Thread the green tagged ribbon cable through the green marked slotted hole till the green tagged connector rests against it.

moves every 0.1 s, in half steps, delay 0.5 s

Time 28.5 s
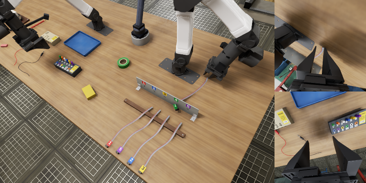C553 R357653448501600500573499431075 L553676392452587487579537451030

L514442491499510463505
L512442490499512463500
L512442490499510466500
L510458493499506475500
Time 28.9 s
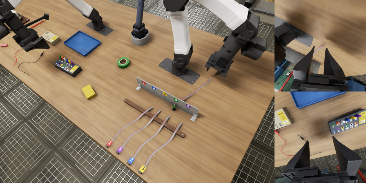C553 R357653448501600500573499431075 L557669390464592487582524448040

L504474496
hold
hold
L500492500500500497500
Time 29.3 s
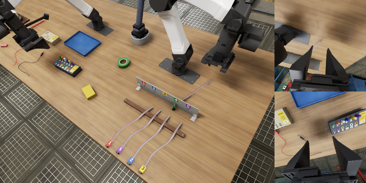C553 R357653448501600500573499431075 L559660388484598488582507443045

hold
hold
L491532497506514497488
L481568493511526494475
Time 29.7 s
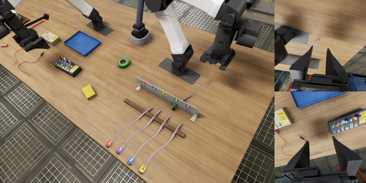C553 R357653448501600500573499431075 L560656388491599488581500441045

L474596492515534495500
L476598493517534494500
L484578496513524495500
L489558500508512497496
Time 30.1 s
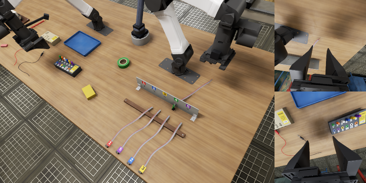C553 R357653448501600500573499431075 L560656388491599488580500441045

L493544502
L494538503501500501500
L496528502
hold
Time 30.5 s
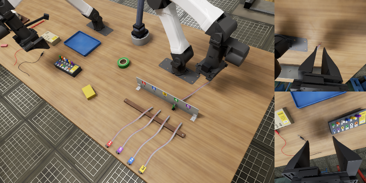C553 R357653448501600500573499431075 L556672386494600498567502426020

L499508501
L497506503501500501484
hold
hold
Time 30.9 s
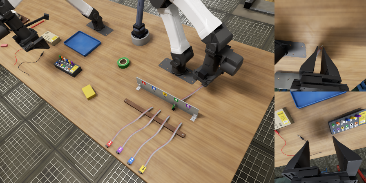C553 R357653448501600500573499431075 L556678386494600499566503425016

hold
L499504501
L506502503500498500500
L513498501499498499500
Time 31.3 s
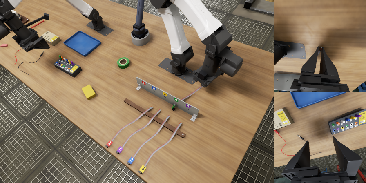C553 R357653448501600500573499431075 L556679386494600499566503425000

L516498501
L517498502498500496500
L514498500
hold
hold
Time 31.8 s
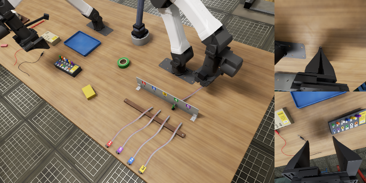C553 R357653448501600500573499431075 L556679386494600499566504425000

hold
hold
hold
hold
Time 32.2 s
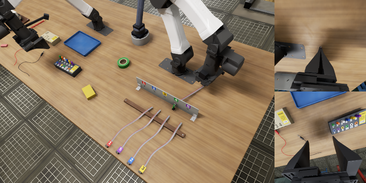C553 R357653448501600500573499431075 L557679386493600498566503425000

L503500497500500497500
L494500497500502500500
L493502496
L494500497500502500516
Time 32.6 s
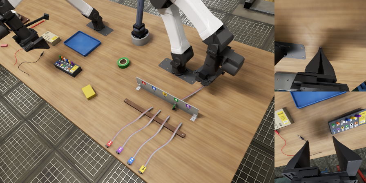C553 R357653448501600500573499431075 L557679386493600498566503425000

hold
hold
hold
L499498501499500499505
L501480499
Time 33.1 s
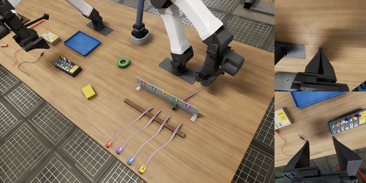C553 R357653448501600500573499431075 L556679386493600498566504425000

L504460498499498499512
L511436497499492501500
L520420494494486503512
L524410495493480504500
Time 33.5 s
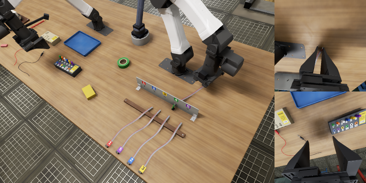C553 R357653448501600500573499431075 L556679386493600499566504425021

L523410497494480506500
L516436498496486504500
L507466498
hold
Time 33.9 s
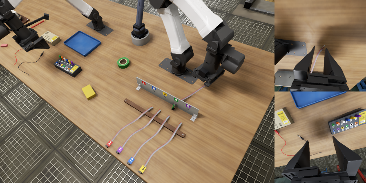C553 R357653448501600500573499431075 L556674386493600499566504425033

hold
hold
hold
L501494499
